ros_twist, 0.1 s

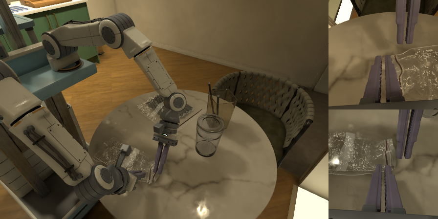R 800 32 824, -7 64 -76, 99 11 0, 5. L 836 83 816, 14 -63 -77, -98 -19 -2, 6. Camera 1072 -223 1411, -43 63 -64, 83 56 0

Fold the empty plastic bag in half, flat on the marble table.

right_twist: {linear: {x: -0.048, y: -0.048, z: 0.050}, angular: {x: -0.21, y: -0.09, z: -0.08}}
right_gripper: {position: 0.008}
left_twist: {linear: {x: -0.148, y: 0.050, z: 0.070}, angular: {x: 0.28, y: 0.08, z: -0.13}}
left_gripper: {position: 0.008}
